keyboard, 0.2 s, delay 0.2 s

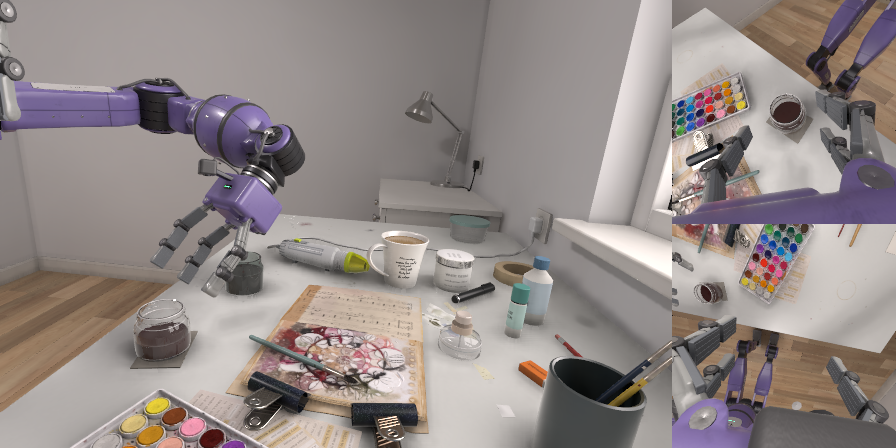R -265 8 191, 0 100 0, -13 0 -99, 128. L -199 222 496, -43 72 -54, -77 3 64, 96. Camera 324, 1 26 97, 100 -5 0

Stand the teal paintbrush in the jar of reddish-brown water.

L> d17 r17 s5 e8 l8 x40
